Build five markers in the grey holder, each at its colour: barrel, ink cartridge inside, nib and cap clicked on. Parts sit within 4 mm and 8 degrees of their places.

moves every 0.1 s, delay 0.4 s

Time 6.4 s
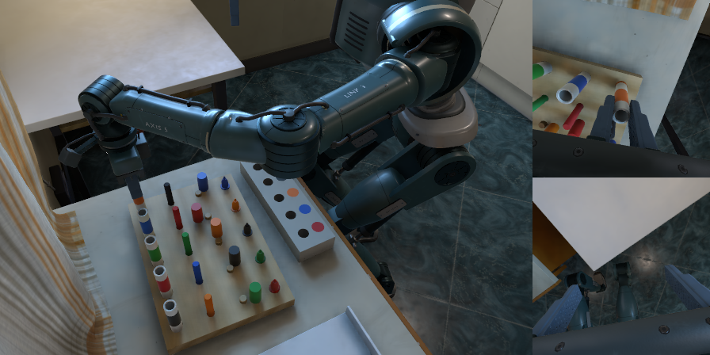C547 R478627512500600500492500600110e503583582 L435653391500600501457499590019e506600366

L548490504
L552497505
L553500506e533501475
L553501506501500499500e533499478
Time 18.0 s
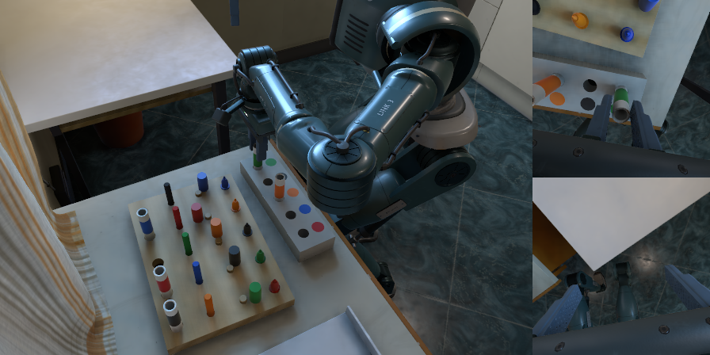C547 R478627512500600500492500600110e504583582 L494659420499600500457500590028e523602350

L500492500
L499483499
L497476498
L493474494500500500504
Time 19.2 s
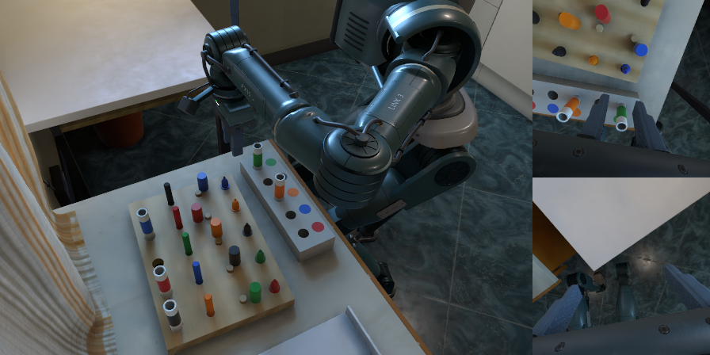C547 R478626512499600500492500600110e503582582 L478645406500600500458500591032e526596348

L457504465
L459506466
L464508470
L469509474e486499512
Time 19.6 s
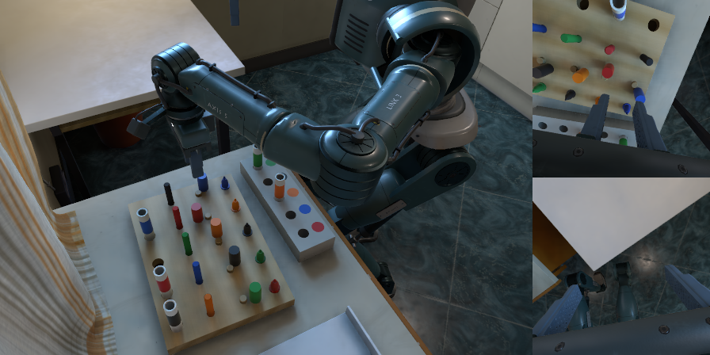C547 R478626512499600500492500600110e504583582 L460644391500600501458499591032e523596350

L479509484e490499509
L489508491
L495506497
hold
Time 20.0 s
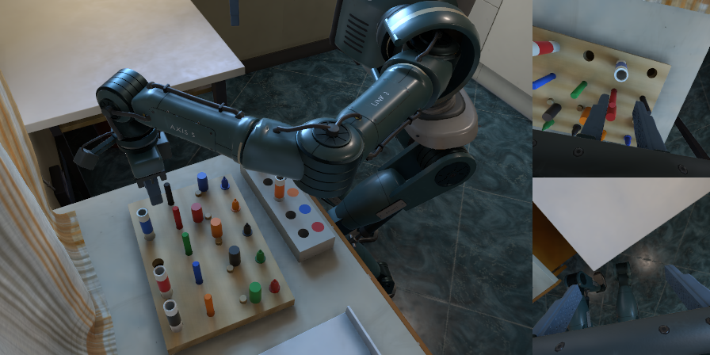C547 R478627512499600500492500600110e504583582 L445648378500600501458499591032e516597355

hold
hold
hold
L500508500
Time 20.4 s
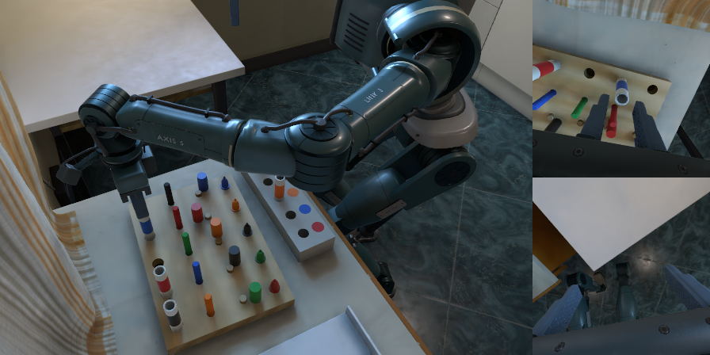C547 R478627512500600500492500600110e504583582 L441650376500600501458499591032e515598357

L500517500
L501521500
L500519500
L500515500
L500510500
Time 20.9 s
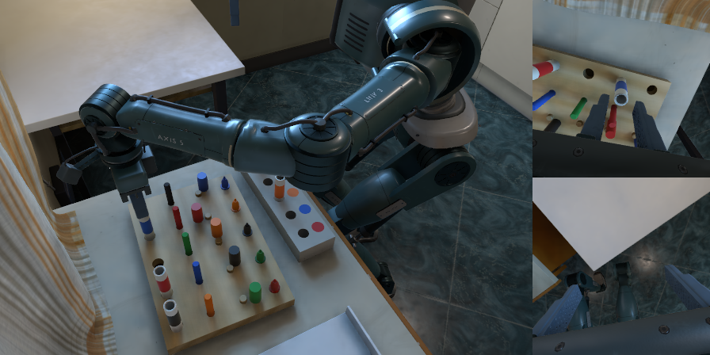C547 R478627512500600500492500600110e504583582 L441652376500600501458499591032e515599357

hold
L500501500
L500500500500500500483
hold
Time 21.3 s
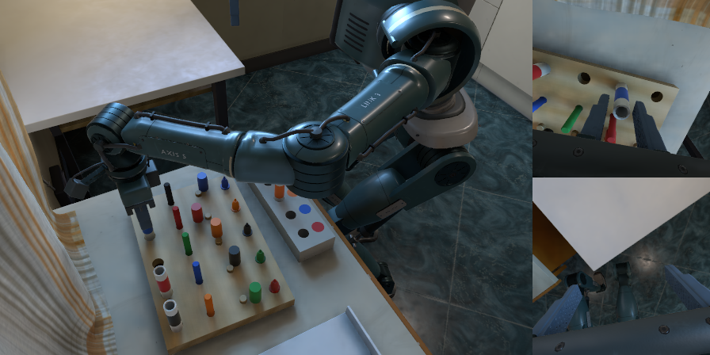C547 R478627512500600500492500600110e504583582 L441659376500600501457499590032e515602357

hold
hold
hold
hold
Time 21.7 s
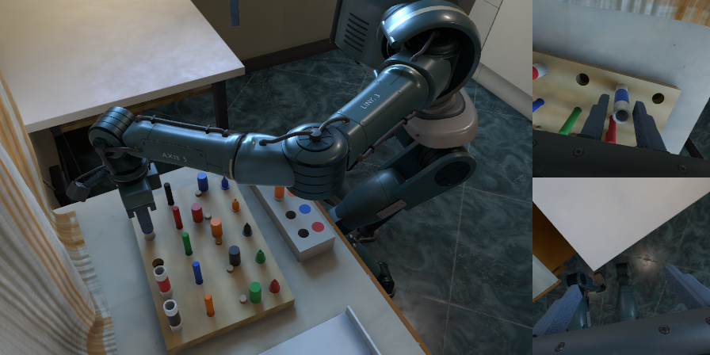C547 R478627512500600500492500600110e504583582 L442660376500600501457499590028e515602357

L500492500
L500483500
L501468501
L504459501
L515456502
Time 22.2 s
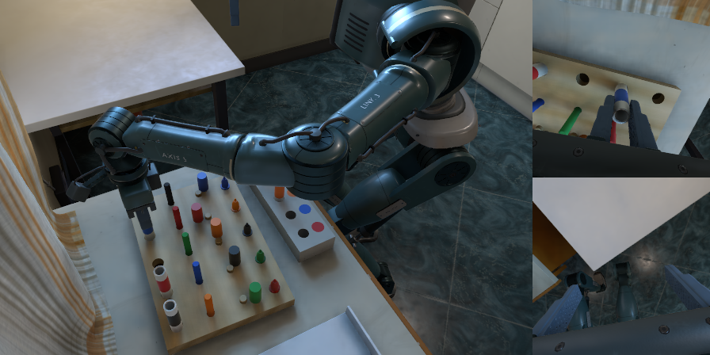C547 R478627512500600500492500600110e504583582 L442660376500600501457499591019e515602357

L528461504e519484485
L540475506e527489480
L548488508e535495477
L553498508
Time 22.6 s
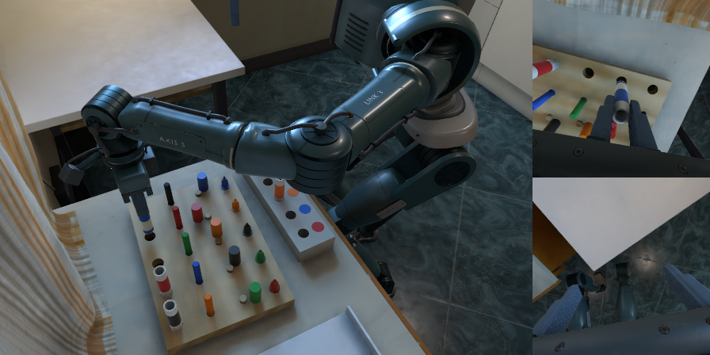C547 R478627512500600500492500600110e504583582 L443646376499600501458499591019e517596355

L553500508
L553501509
L553503509
L553505509
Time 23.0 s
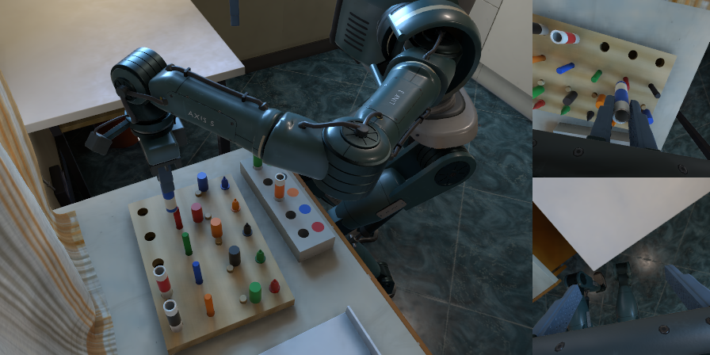C547 R478627512500600500492500600110e504583582 L461636379499600500458500591019e531594346

L552508508
L552512508
L549515508
L541518507
